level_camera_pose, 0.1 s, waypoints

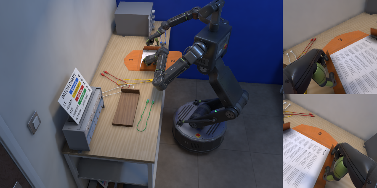R 54 1296 1977, -6 96 -27, -100 -5 5, 28, tips 17 17 107, 16 76 108, 6 44 74, -10 40 66, -21 39 60. L 28 1297 1723, -2 96 28, 99 6 -13, 28, tips 16 -17 107, 16 -76 107, 6 -44 74, -10 -41 66, -22 -39 60. Base. Camera 1351, -2 69 72, 100 4 0
R514824744494596473400495505028t500500500i500500500m500500500r500500500l500500500 L507824681498596528599506487028t500500500i500500500m500500500r500500500l500500500 B500500500

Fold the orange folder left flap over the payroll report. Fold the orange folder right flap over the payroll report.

R514828739498598479400497493028i500500501r499500500 L508828686501598522596504474027t501501500i500501500l500501500 B500499500
